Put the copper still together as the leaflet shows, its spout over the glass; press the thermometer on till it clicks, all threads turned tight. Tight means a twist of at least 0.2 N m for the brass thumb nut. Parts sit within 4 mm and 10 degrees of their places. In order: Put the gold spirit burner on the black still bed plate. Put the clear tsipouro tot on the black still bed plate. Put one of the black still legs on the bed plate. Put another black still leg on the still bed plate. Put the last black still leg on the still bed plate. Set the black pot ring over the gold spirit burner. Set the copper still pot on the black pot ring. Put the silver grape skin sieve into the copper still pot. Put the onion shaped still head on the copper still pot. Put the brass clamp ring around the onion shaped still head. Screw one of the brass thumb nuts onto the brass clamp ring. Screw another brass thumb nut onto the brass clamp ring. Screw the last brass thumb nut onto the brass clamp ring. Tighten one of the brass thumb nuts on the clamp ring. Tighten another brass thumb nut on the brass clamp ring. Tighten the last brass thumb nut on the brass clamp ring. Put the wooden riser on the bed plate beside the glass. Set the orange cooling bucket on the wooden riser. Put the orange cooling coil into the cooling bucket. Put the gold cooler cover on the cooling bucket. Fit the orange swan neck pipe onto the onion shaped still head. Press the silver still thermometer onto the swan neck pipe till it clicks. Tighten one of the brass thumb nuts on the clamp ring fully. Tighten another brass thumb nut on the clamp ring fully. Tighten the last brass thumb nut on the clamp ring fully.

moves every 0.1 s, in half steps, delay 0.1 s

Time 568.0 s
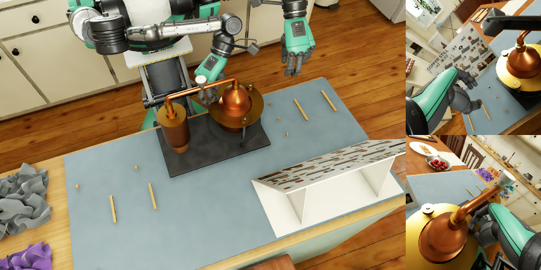C558 R500683396510599489425500433006t495536620i521545618m510570626r490543556l478542551e429634415 L553666407499600501483499599034t515478624i523429626m506428625r490460566l478461559e567652507

Rt501498500i500504501m500502500
Rt504493501i501510503m500505500r500499501l500499501
Rt511486503i502525506m499510499r500499502l501497503
R482496510500502502500t514487504i503533507m497510500r500498506l500499504
Rt512492503i502539507m497505500r500499504l501499503
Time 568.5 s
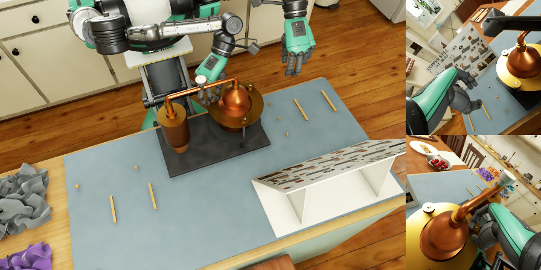C558 R501683396510599490426501433023t503526622i522550618m509578625r490542557l478540552e429634415 L554666408499600501483499599034t515478624i523429626m506428625r490460566l478461559e567652507

Rt508497502i502541506m498498501r500498506l501500506
Rt505500501i500544504m499495500r500499505
Ri500545502m499493499
Rt502500500i499547502m499492499r500500502
Ri498527500r500500501l500500501
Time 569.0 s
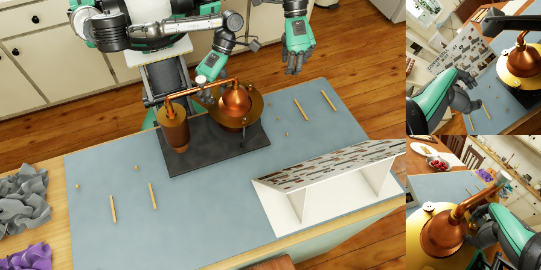C558 R500683397508599489425499433046t514521624i524588625m506577625r490540565l479539559e430634416 L553666408499600501483499599034t515478624i523429626m506428625r490460566l478461559e567652507

Ri500483502m500498500
Ri501473502
R506500502i501478501
hold
R498500500i500496500
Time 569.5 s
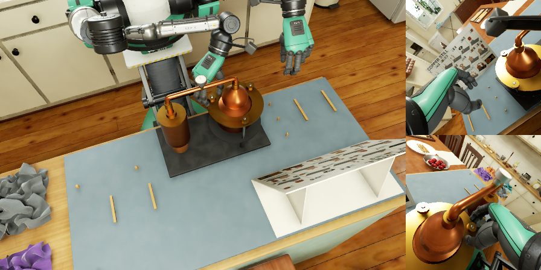C558 R498683397509599489425500434038t515520624i524575626m506573625r490540566l479539560e429634415 L553666408499600501483499599034t515478624i523429626m506428625r490460566l478461559e566652507

R500500500
hold
hold
hold
hold
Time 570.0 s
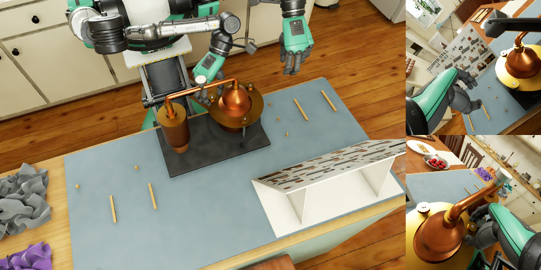C558 R499683397509599489425500434037t515521624i524573626m506573625r490540566l479539560e429634415 L553666408499600501483499599034t515478624i523429626m506428625r490460566l478461559e567652507

R498498500500486500500t500501500i500498500m500499500
R496500502500470500500t501509499i500494499m500496499r500500499l500500499e472484489
R494500502500464498500t500503500i500498500m500499500r500500501l501500500
R494498500500464498500t500499500i500501500
R496500498502464500500i500503500r500500501
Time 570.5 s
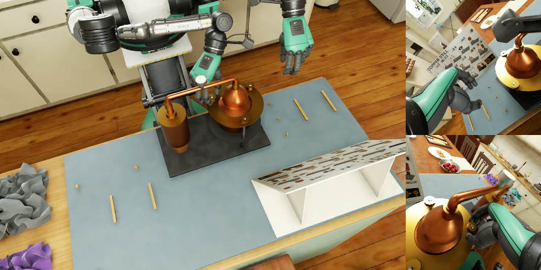C558 R498683397512599491440500420029t515525624i524569625m506571625r490540566l479539559e424632413 L552665408499600501483499599034t515478624i523429626m506428625r490460566l478461559e567652507

R496500498502464500500
R496500500500464500500
R498500500500464500500
R500500498500464500500
R500500498500466500500
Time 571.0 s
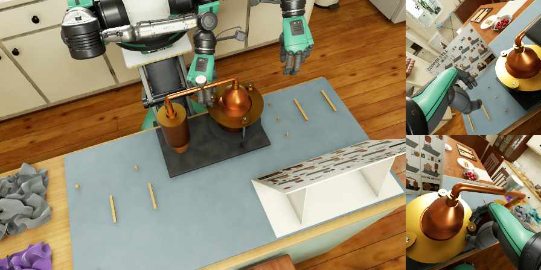C558 R497683397514599496471500404035t515522624i524572625m506572625r490540566l479539560e415631408 L552666408499600501483499599034t515478624i523429626m506428625r490460566l478461559e567652507

R498500498502466500500e468498489
R500500498502466500500
R500500498500480498500
R500500500500494498500
hold
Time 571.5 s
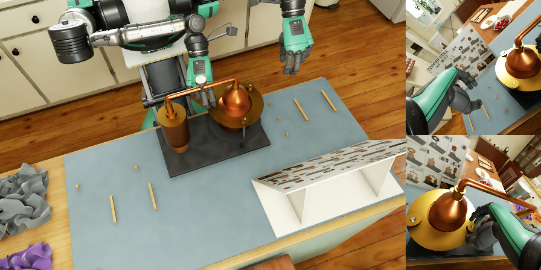C558 R497683396515599500496500400034t515522624i524572625m506571625r490540566l479539560e407631405 L552665408499600501483499599034t515478624i523429626m506428625r490460566l478461559e567652507

Rt500503500i500498500m501498500
Rt500505500i500496500m500496500
Ri500496500
Rt500504500i500496500m500496500
Rt500503500i500496500m500496500
Rt500503500i500496500m500496500
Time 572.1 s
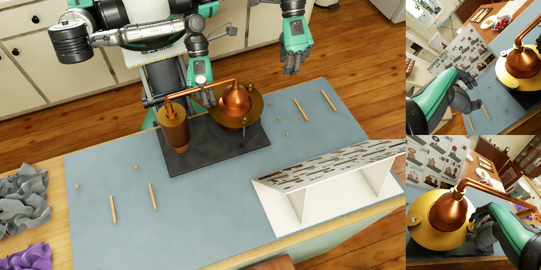C558 R497683397515599500496500400026t515527624i524567625m506568625r490540566l479539560e407631405 L552666408499600501483499599034t515478624i523429626m506428625r490460566l478461559e567652507

Rt500503500i500495500m500496500
Rt500504500i500501500m500496500
Rt500505499i499497499m500498499r500500499
Rt501517495i499491497m500494497r500500497l500500498
Rt503527489i498485495m499488494l500500497
Rt502524491i498487496m499489496r500500497
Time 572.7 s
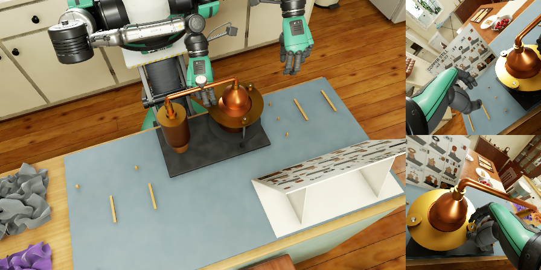C558 R497683397515599500496500400018t515530624i524564625m506564625r490540565l479539559e407631405 L552666408499600501483499599034t515478624i523429626m506428625r490460566l478461559e567652507

Rt502524491i498486496m499488496r500500497l501500497
Rr500500497
Rr500500497l501501498
Rr500500497l500500498
hold
Rr500501497l500500498
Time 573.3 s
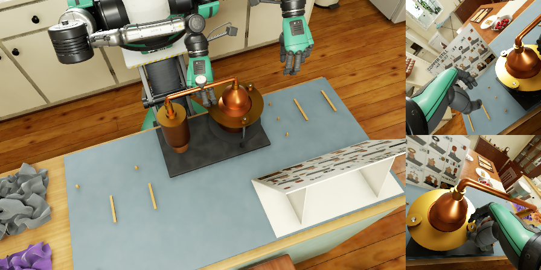C558 R497683397515599500496500400017t515531624i524564625m505563625r490540559l479540554e407631405 L552666408499600501483499599034t515478624i523429626m506428625r490460566l478461559e567652507

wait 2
Ri497486495r499501499l500501499
R498500500
R496500500
Rr500501499l500501499
R496500500t503527489i498485495m500488495
Rt503529488i498484494m500487494r500502499
hold
Rt502525490i497485495m501490495
Rt501521493i497487496m501492497
R498500500500506500500t501526490i497485495m500490496
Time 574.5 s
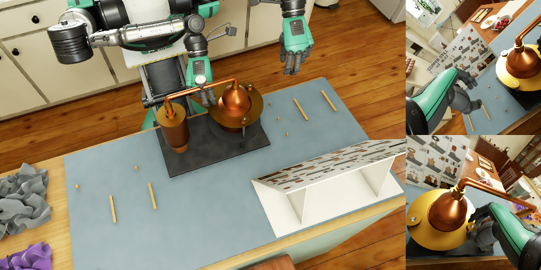C558 R497683397515599500496500400016t516531624i525564625m505562624r490543556l478542551e406631405 L553666408499600501483499599034t515478624i523429626m506428625r490460566l478461559e567652507

R498500500500520500500t501525490
R500500502500532502500t501526490
R500500502500538502500t503528488i497484494m500488495
R498500502500532500500
Rt506528489m500487494
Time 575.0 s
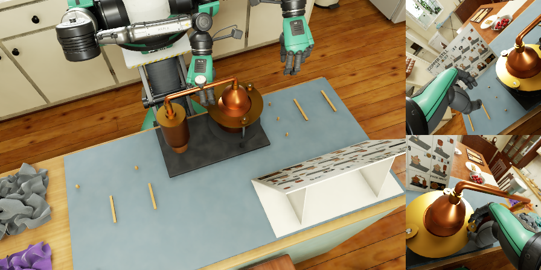C558 R497683397514599497476501403016t512532624i525563625m506563625r490543556l478542551e412631407 L553666408499600501483499599034t515478624i523429626m506428625r490460566l478461559e567652507

Rt508528489m499486494
hold
hold
R496500502500516500500e512494508
R498498502500532500500t510528488i496484494
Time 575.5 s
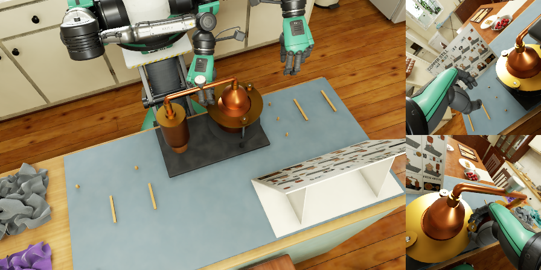C558 R497683397514599496468501405016t511532623i525563625m506563625r490543556l478542551e414631408 L553666408499600501483499599034t515478624i523429626m506428625r490460566l478461559e567652507

R498498504498538500500
R498498504498536500500
R498498504500524500500t514527489m500485493
hold
Rt517527489m500484492
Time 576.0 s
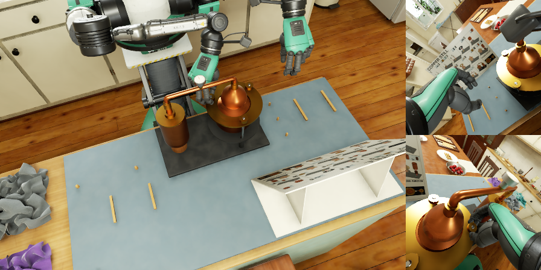C558 R497683397512599492445500417015t508533623i525562625m506564625r490543556l478542551e421632411 L553666408499600501483499599034t515478624i523429626m506428625r490460566l478461559e567651507

hold
R500498502500504500500
R502498502500516500500t515528488i496482493m499487494
R502498502500530500500
R504498504500538500500
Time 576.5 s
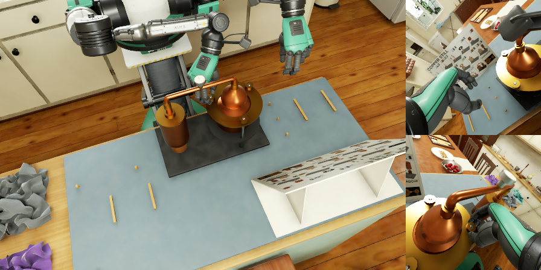C558 R497683397511599492438500421015t510532623i524564625m507562624r490543556l478542551e422632412 L552665408499600501483499599034t515478624i523429626m506428625r490460566l478461559e567651507

R506498502498536500500
R506498500498522500500t516527489m499491497
hold
Rt517527488i498480492
R506498498500502498500
R506498498t514520492i498484494m500494497
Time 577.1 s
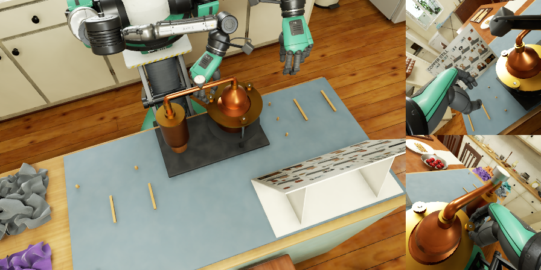C558 R496683398508599489424499435013t511534623i524565626m506559623r490543556l478542551e428634414 L552665408500600501483499599034t515478624i523429626m506428625r490460566l478461559e567651507

Rt505507498i498495498m500498499
Rt500499500i499501500m500501500
Rt500498500i499501500m500501500
Rt501498500i499501500m500501500
Rt501498500i499502500m500502500
Rt501493500i499505500m500506500r500499501l500499501
